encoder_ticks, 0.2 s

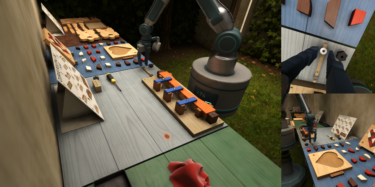R joints 76 37 114 -3 30 -141, 143 -480 42, -3 1 -100, -93 38 3, 30. Torso joints 173. Base. Camera 1054 260 597, -62 -53 -58, -66 75 3
2913,2469,3342,2015,2387,439,30,173,0,0,2048

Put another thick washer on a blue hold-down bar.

2912,2496,3342,2016,2358,440,30,173,0,0,2048
